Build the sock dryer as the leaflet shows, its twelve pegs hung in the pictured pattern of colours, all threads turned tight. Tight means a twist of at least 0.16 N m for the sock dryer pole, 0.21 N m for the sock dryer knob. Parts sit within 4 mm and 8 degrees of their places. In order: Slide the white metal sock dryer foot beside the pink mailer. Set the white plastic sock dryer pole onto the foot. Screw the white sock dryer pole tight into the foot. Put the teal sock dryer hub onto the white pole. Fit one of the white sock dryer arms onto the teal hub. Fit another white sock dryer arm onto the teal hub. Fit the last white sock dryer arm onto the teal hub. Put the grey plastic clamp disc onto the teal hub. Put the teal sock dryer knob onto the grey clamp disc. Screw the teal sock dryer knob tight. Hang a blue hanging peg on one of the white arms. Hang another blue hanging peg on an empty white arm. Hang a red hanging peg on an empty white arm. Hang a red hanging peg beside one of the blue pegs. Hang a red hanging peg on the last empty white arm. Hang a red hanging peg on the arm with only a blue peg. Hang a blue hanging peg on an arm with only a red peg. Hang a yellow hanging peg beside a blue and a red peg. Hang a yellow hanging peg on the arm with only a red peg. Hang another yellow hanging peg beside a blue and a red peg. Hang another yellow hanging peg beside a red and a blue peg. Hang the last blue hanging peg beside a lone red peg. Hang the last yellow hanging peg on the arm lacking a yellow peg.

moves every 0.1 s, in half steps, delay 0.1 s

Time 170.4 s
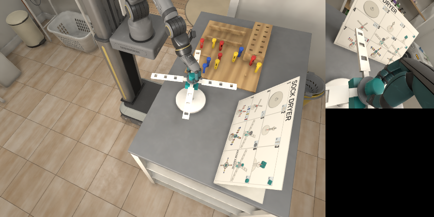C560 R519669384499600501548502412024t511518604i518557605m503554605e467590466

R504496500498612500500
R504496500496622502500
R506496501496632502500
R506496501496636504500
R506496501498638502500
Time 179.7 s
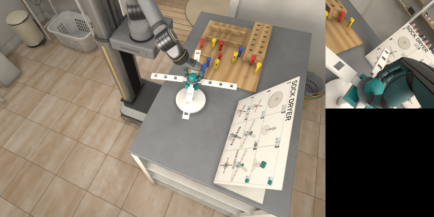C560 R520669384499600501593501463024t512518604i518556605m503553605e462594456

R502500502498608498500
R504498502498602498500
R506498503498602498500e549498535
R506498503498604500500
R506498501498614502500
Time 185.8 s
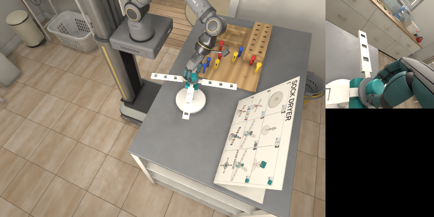C560 R519669384501600500414500449024t512519604i518556605m503556605e494604462

Rt499499500i500500499m500499500
R506500501500494500500t499498500i500501500m500501500
R504500500500464502500t499497500i500501500
R504500502500428502500t500497500i500502500m500501499
R502500500502398502500t500495500i500503500m500502499
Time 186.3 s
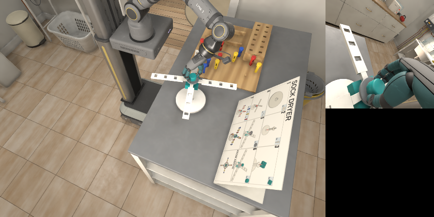C560 R520669384501600499405500468028t512518604i518559606m503559606e498609458

R502498500502376500500t500493500i500508500m501510499
R500498502500366500500t501495500m501510499
R500498502500364500500m501506500
R500500502500364500500m500501500
R502500502500370500500
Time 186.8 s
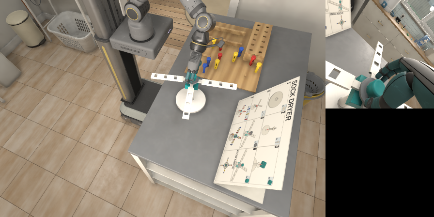C560 R520669384500600501460501408043t512511604i518567605m503568605e483595468

R500500500498380500500i499500500
R498498498498390500500
R498498496498398500500e442496472
R499498494500402500500
R499496494500398498500
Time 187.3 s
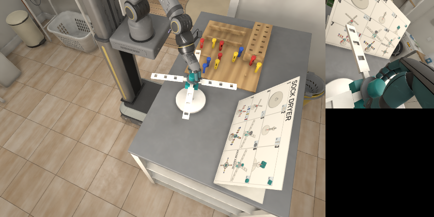C560 R520669385499600501543501410044t512511604i517567605m503568605e469590468

R500496496500386498500
R502496496500374496500t500505500i500495500m500496500
R504496496503366494500m500495500
R502496496503370494500t500505500i500495500
R500498498502390496500t500504500i500494500m500495500
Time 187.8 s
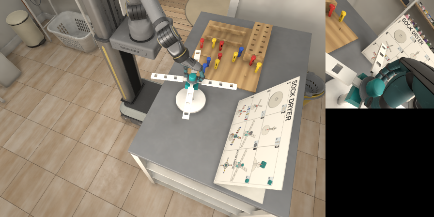C560 R520669385498600499595502468038t513514604i517564605m503565605e462594455

R498498498502420498500t500504500i500495500m500495500
R500500500502454498500i500494500m500495500
Rt500503500i500494500m500495500
Rt500499500i500499499m500495500
R500500500i500500499m500495500
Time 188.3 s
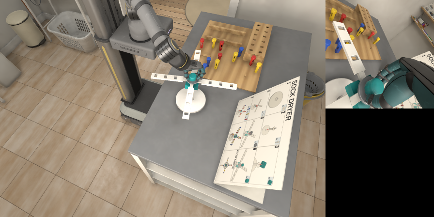C560 R520669385500600500597500523027t513518604i517558606m503558605e461602443

Rm500495500
Rt500505499i500495499m500500499
Rt500510499i500492499m500499499
R500500500500508500500t501510499i500491499m501498499
R500498500500526500500
R500498500500556500500i500492498m500497499
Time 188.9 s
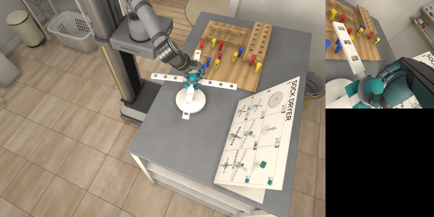C560 R520669385500600500598500521025t513518604i518557606m503555605e461602443

R500498500500590500500t501510498
R500500500500614500500
R500500500500624500500t502511498i499492498
R500500500500624500500t503513497i499491497
R500498500498616500500t504513497i499490497m501497499
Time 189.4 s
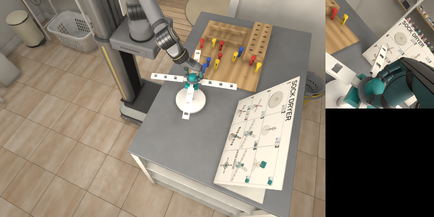C560 R520669384499600501589501455024t511519604i518556605m503554605e462594456

R502498502498606500500
R504498502498598500500
R504498502498596500500t504512497
R504498502498596500500
R506498501498604500500
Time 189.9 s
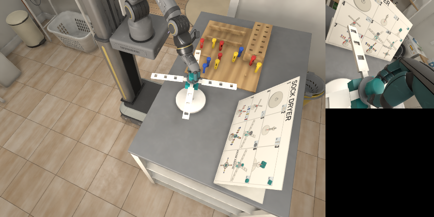C560 R519669385500600501535501406023t511520604i518556605m504555605e468590467

R506498501498616502500
R506496499498628502500t506512498m500496499
R506496499498634502500
R506496499498638502500
R506498501498638502500
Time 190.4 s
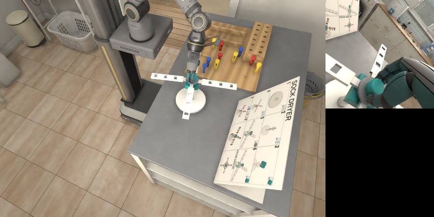C560 R519669385501600501453502412024t511519604i517556605m503555605e481594467

R508498501498628502500
R508498501500606502500
R508498499500576502500t504507499i500494499m500498500
Rt501500500i500499500m500499500
R506500499500506500500t500498500i500500499m500500499
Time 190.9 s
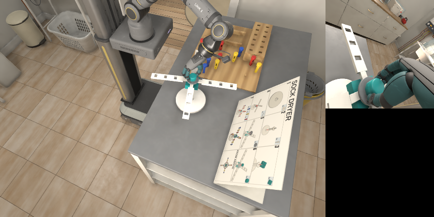C560 R519669385500600500404500471024t511520604i518557606m503556606e496608457

R504500500500472500500t500497500i500500499m500500499
R504500500500440500500t500497500i500501499m500501499
R504498498500406500500t500496500i500501500m500501500
R504498498500382500500t500493500i500508500m501509500
R502498500500368500500t501494500i500510500m501511499
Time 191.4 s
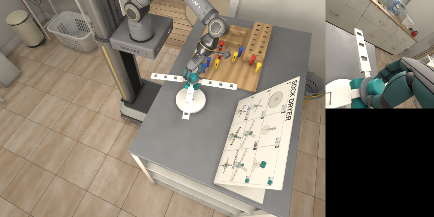C560 R520669384500600500419500442031t511516605i518560605m503559606e493604460

R500500502500364502500t501496500i500507500m501509499
R500500502500364500500t501499500i500502500m500503500
R500500502500368500500
R500500500500378500500i500499500m500498500
R498498498498388500500m500499500
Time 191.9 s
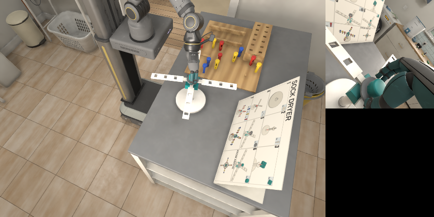C560 R520669385500600501500501400044t512511605i518568605m503568605e476592468

R498498496498396500500e442494478
R498496496498400498500
R498498496500400498500
R500496496500390498500
R502496496502378498500t500503500i500497500m500497500
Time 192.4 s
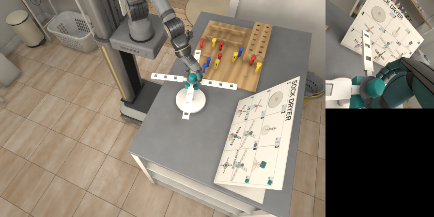C560 R520669385498600500568501427044t513511605i518567605m503567605e465591465

R504496496502368496500t500505500i500495500m500495500
R504496496503366494500t500505500i500495500m500495500
R502498496503384494500t500505500i500495500m500495500
R498498498502408496500t500504500i500495500m500495500
R498498500502444498500t500501500i500495500m500495500
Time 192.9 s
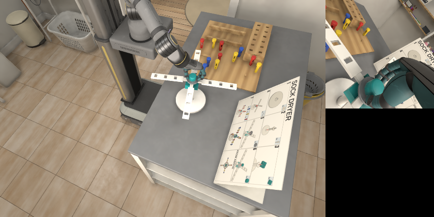C560 R520669385499600499600501506033t513516605i518561605m503561605e459598448

Rt500499500i500495500m500495500
Ri500499500m500495500
Rm500495500
Rm500495500
Rt500505499i500496499m500499499
R500500498500512500500t500509499i500494499m500499499
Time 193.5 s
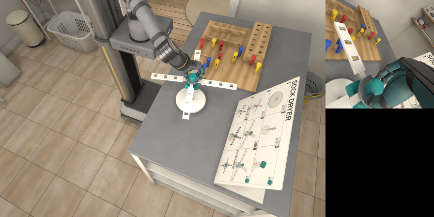C560 R520669385500600500597500523028t513515605i518558605m503554606e459603442

R500500498500532500500t500507499i500495499
R502500500500564500500t500507499i500495499m500497499
R502500500500596500500t501508499i499494499
R500500500500618500500t501509499
R500500500500628500500t502510498
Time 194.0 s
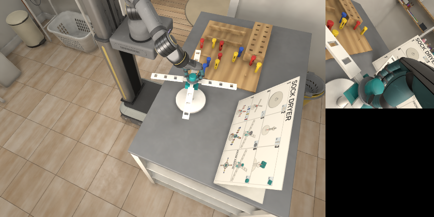C560 R520669385500600500599500486026t512517605i518556605m503554605e459598449

R500500500500626500500t502512498i500493498m500497499
R502498500498616500500t503513497
R502498502498604500500i500491497m501496498
R504498502498598500500
R504498500498598500500
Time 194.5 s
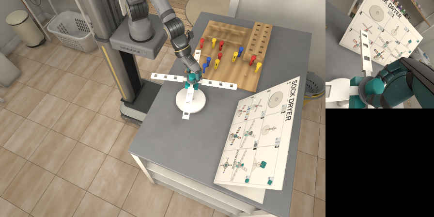C560 R519669385499600501555501417025t512518604i518557605m503555605e465591465

R504498500498604500500
R504498500498614500500
R504498498498626502500
R504496498498634504500
R504496498498638504500
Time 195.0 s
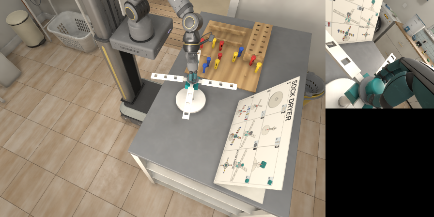C560 R519669385501600502480502402025t512519604i518556605m504556605e475592467

R504496500498638504500
R504498500498634504500
R506498503498616502500t504512497i499492498m500494498
R506498503500594502500t504510498i499494498m500495498
R506498503500558502500t501503500i500497500m500498500
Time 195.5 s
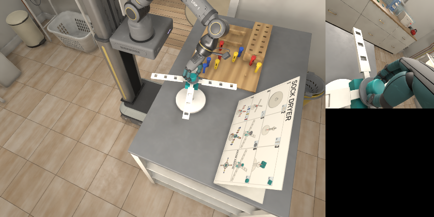C560 R519669384501600500410501457024t512520604i518556605m504556605e492604458

R504498500502526502500t499499500i500499500m500499500
R504500500500488500500t499497500i500500499m500500499
R504500500500458500500t500497500i500501499m500501499
R504500500500422500500t500497500i500502499m500501499
R502498500500392502500t500495500i500505500m501505500
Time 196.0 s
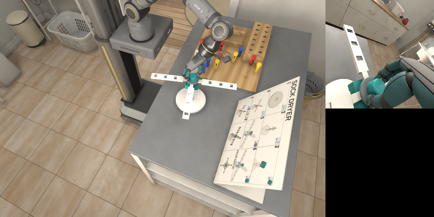C560 R520669384501600500408500461029t512517604i518559605m503559605e495608456

R500498500500374502500t500494501i500508501m501509500
R500498502500366502500m500510500
R500500502500364500500t501498500m500505500
R502500502500364500500m499500500
R500500502500372500500i499500500
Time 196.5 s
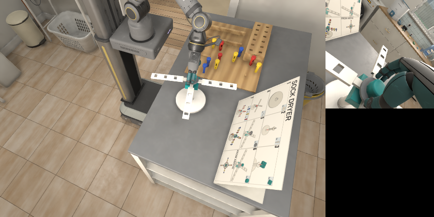C560 R520669385500600500473500404044t512512605i518567606m504569605e480594466

R500498500500384500500
R500498498500394500500e441490484
R498498496500400498500
R499498494500404498500
R499496494500400498500
